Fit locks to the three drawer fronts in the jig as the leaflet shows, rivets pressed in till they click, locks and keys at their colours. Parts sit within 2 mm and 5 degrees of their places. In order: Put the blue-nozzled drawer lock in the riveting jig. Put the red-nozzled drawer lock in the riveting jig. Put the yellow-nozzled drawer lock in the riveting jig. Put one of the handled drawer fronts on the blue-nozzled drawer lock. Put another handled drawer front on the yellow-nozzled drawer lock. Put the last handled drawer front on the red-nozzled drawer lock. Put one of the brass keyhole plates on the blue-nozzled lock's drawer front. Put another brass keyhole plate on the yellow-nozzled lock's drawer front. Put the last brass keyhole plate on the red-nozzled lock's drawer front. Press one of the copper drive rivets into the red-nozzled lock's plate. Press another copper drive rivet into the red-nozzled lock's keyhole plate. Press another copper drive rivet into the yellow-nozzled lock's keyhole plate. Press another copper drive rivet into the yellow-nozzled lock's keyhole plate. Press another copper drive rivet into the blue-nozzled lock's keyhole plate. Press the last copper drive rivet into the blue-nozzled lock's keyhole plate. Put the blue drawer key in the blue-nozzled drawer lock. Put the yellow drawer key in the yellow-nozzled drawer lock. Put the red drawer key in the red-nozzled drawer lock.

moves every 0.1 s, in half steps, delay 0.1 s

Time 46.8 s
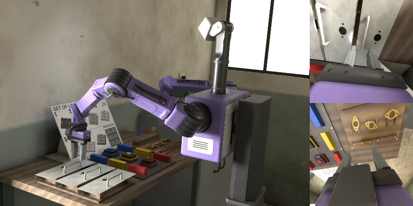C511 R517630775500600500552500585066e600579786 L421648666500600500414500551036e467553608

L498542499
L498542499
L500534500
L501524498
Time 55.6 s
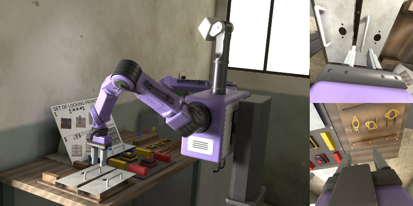C511 R517630774500600500552500585066e600579786 L445648651500600500415500552035e475543591

L501516498500502500494
L501530498
L499542497
L498542499
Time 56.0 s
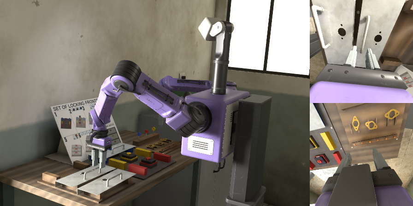C511 R517630774500600500552500585066e600579786 L445651651500600500415500553029e474544591

L500534500502500501500
L502524501
hold
hold
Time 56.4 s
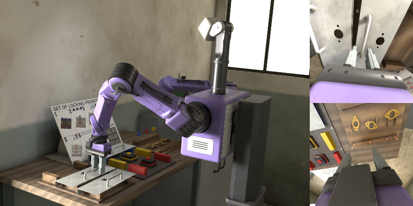C511 R517630774500600500552500585066e600579786 L445657651500600500415500553029e472546593

hold
hold
L500500500500500500470
hold
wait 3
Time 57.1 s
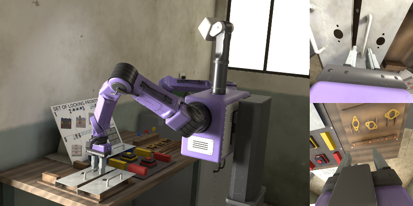C511 R517630774500600500552500585066e600579786 L445657651500600500415500553029e472546593

hold
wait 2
L500486500
L500460500e511488481
L502428519e520474487
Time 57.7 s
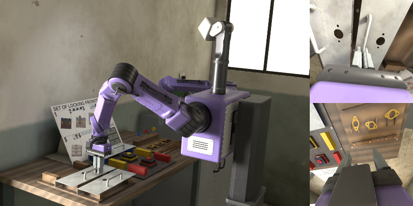C511 R517630775500600500552500585066e600579786 L445656651500600500415500553007e472546593

L507402550e522464509
L513400591
L518416627
L523438649
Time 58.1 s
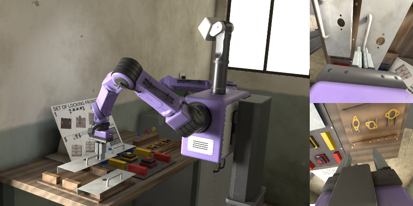C511 R517630774500600500552500585066e600579786 L446642659500600500415500553007e475541594

L526456657500500500500
L536462658e510502621
L552462652e517504615
L572462644e528500607
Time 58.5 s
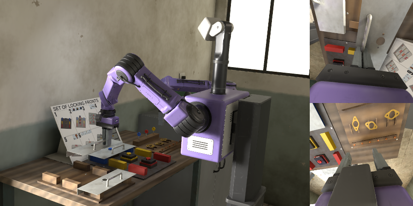C511 R517630775500600500552500585066e600579786 L451634685500600499415501553007e476539613

L593462632e539492597
L611464619e548488588
L623464609502498501500e555486583
L625482599e556494581
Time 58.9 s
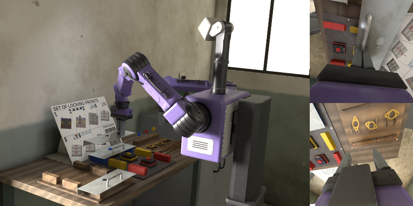C511 R517630775500600500552500585066e600579786 L466628707500600500415500553007e481539630

L622512591e553508584
L602560574e540528582
L568606551e521548575
L536626527e506556561
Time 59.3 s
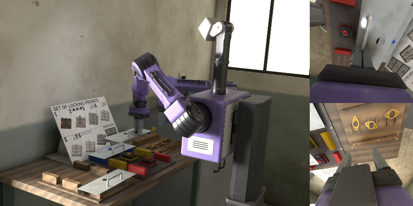C511 R517630775500600500552500585066e600579786 L485632721500600500415500552007e490539644

L513618509e498552546
L504588502e496540531
L499560497e497528521
L499536497e498518513
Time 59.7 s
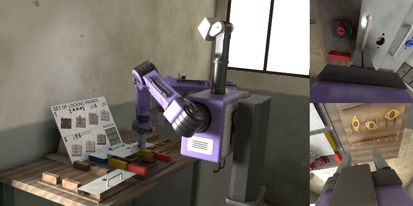C511 R517630775500600500552500585066e600579786 L488650724501600500415501552007e490548653

L499520497
L498510499
hold
L499502497499500502500
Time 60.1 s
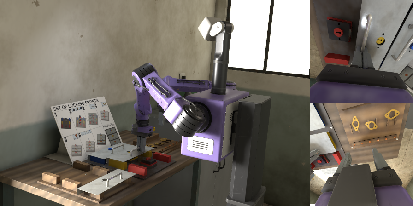C511 R517630775500600500552500585066e600579786 L488654723500600501415500552007e490551654

hold
hold
L500498500
hold
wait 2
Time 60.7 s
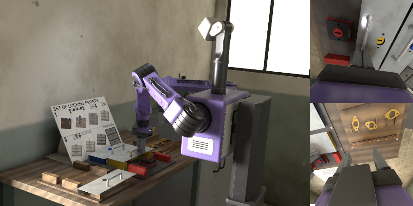C511 R517630775500600500552500585066e600579786 L488654723500600500415500552007e490551655

L501500498501498503500
L501502498
L501504498
L501506498
L501508498
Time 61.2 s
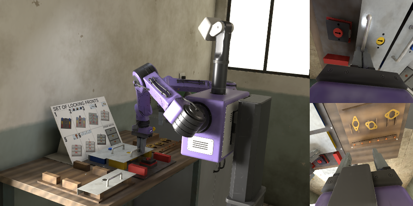C511 R517630775500600500552500585066e600579786 L488655723499600501414499551007e490551655

L499508497
L500506500
L500504500
L500502500
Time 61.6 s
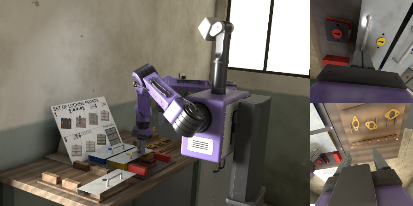C511 R517630775500600500552500585066e600579786 L488657723499600501414499551007e490551655

hold
hold
L500500500500500500528
hold
hold
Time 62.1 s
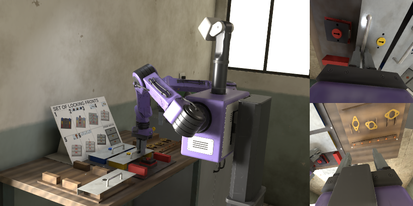C511 R517630775500600500552500585066e600579786 L488657723499600501414499551028e490552655

hold
L501486498
L501462498
L499424493
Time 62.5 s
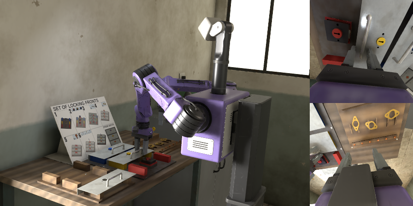C511 R517630775500600500552500585066e600579786 L488656723499600501414499551035e490552655

L496388485500498500500
L489380454
L482400413e489422403
L476442377e479432387
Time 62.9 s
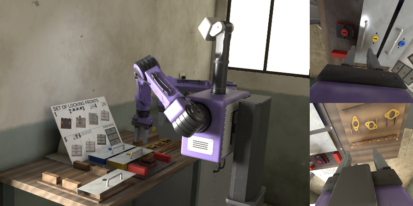C511 R517630775500600500552500585066e600579786 L487639719499600501414498550035e491542649

L469482354e475446383
L467512344e476460386
L468528342e478472387
L469532340498498499500
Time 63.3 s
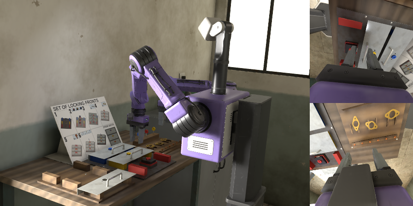C511 R517630774500600500552500585066e600579786 L482636696499600501414498550035e488532630

L469534340
L468534337
L470534338
L470534338496500498500e498504381
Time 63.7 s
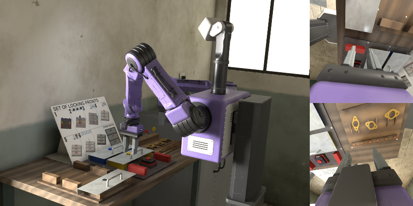C511 R517630775500600500552500585066e600579786 L476641670499600501413498550035e486529611

L469534340
L473532355
L478526385498498499500
L488518421
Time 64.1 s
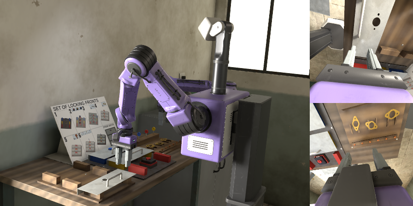C511 R517630774500600500552500585066e600579786 L471646645500600501413499550035e486530591

L492512452
L497506474
L497504488
hold
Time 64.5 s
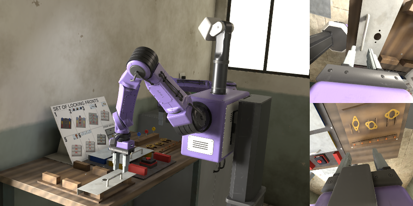C511 R517630775500600500552500585066e600579786 L470648637500600501413499549035e488531584

hold
hold
hold
L499514497500502500494
L498528495
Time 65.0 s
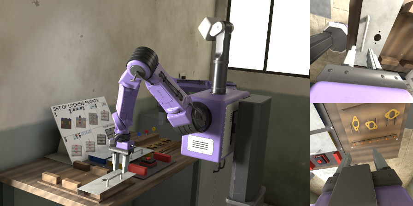C511 R517630774500600500552500585066e600579786 L470649637500600500413500549035e488531584

L498540495e473518518
L499542497
L500534500
L500522500500500500500
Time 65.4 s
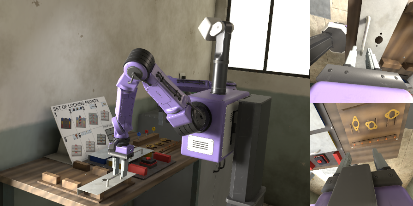C511 R517630774500600500552500585066e600579786 L469654636500600500413500550029e484533586

L500512500
hold
hold
hold
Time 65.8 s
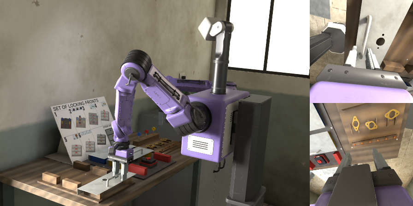C511 R517630775500600500552500585066e600579786 L469657636500600500413500550029e483534588

hold
L500500500500500500470
hold
hold
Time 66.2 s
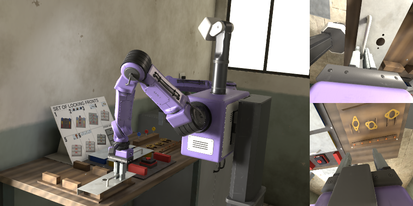C511 R517630774500600500552500585066e600579786 L469657636500600500413500549007e482534588

hold
L500484500
L500458500
L501416503
L505376507e576468430
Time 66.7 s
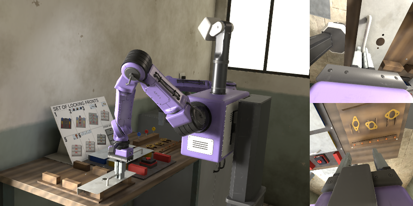C511 R517630775500600500552500585066e600579786 L469655636500600500413500549007e484533587

L520356528e581464444
L538360559e562468477
L556390594e533466527
L573430625498504499500e495476569
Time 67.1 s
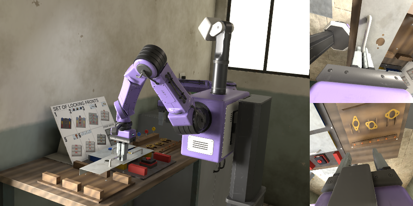C511 R517630774500600500552500585066e600579786 L472634640500600500413500549007e496528578

L582462642e480478604
L589480650e482480627
L593488652e496480640
L597490652
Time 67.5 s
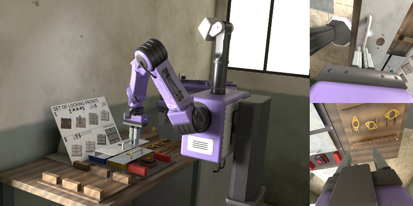C511 R517630775500600500552500585066e600579786 L483625661500600499414501550007e495523593

L597492652
L596494654503502499500
L593508650
L588534643
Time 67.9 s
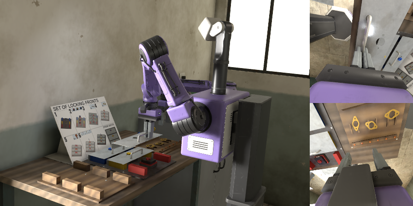C511 R517630775500600500552500585066e600579786 L498624686500600499414501550007e498521617

L574574617
L552618581
L531634546502502501500e507562604
L514624520e497560579
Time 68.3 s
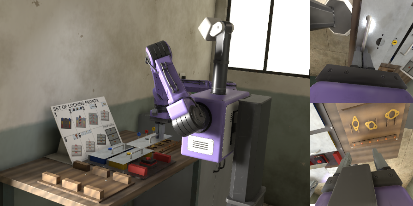C511 R517630775500600500552500585066e600579786 L511633706500600499414501551007e502528640

L506594505e488548552
L503564499e487536531
L503540499e489524517
L503522499
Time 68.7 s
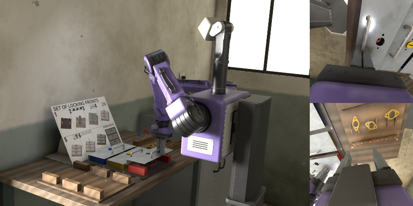C511 R517630775500600500552500585066e600579786 L512651708501600500414501552007e501536651

L502512501
hold
hold
hold
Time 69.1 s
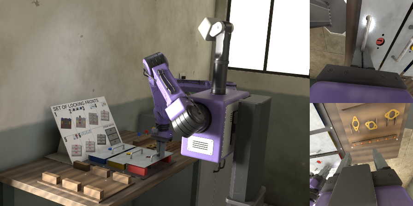C511 R517630775500600500552500585066e600579786 L512654709500600500414500552007e500539652

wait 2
L500500496501500503500
L501502494501498503500e495502497
L501504494e487506498
L502506496
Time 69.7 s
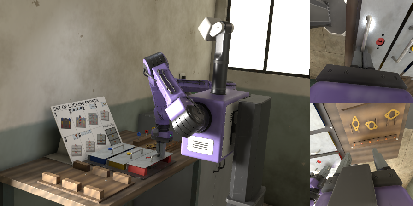C511 R517630775500600500552500585066e600579786 L512655708500600500414500551007e500538652

L501508498
L500510500
L500508500
hold
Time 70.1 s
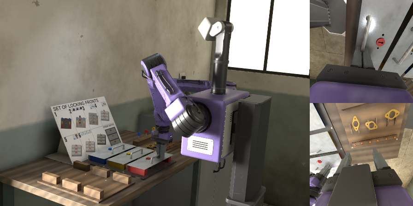C511 R517630775500600500552500585066e600579786 L512657708500600500414500551007e498540652

hold
hold
L500502500500500500528
hold
hold
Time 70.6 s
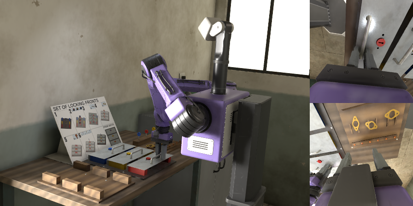C511 R517630775500600500552500585066e600579786 L512657708500600500414500551033e498540653

hold
R498508508500504500500 L501486498
R496522522500512500500 L501458498
R490546544500526500500 L494420495
R484570565500538500500 L486380489
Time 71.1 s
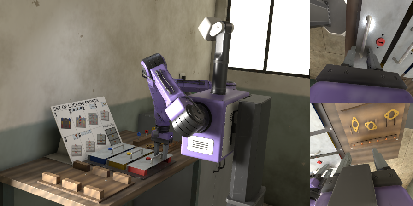C511 R517631776500600500554500584066e600579786 L513655708500600500414500551035e498539652

R481590580502548501500 L462370468e477444402
R480602586502552501500 L433384441
R483598572502548501500 L404418413498502499500
R488582552502538501500 L384454396
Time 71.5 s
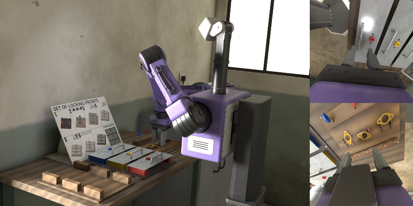C511 R514644788501600500573500569066e597582786 L508636704499600501414499551035e495530637

R492558530502526501500e488520501 L375480388e467496417
R497536514 L372494384e451510373
R499520506 L371498381e451522369
L369500380500502500500
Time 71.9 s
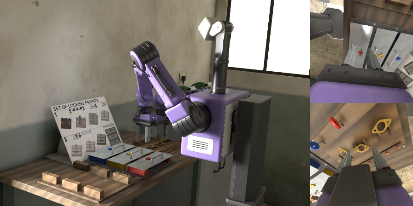C511 R513655794501600500584499555066e594585786 L488630687500600500414500552035e488527618

R498502499 L367500380
L369500380
L380500390
L398500408e490534420
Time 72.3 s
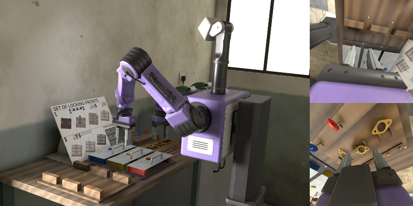C511 R513657795500600500584500554066e595586786 L466630668500600501415500552035e482533596

R500500500 L423502429
L448502452
L469502472
L485500486
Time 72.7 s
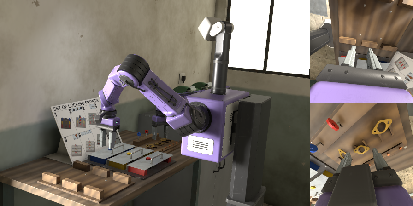C511 R513657794500600500584500554066e595586786 L452630655500600501415500552035e481538584

hold
hold
hold
R501512498 L500500500
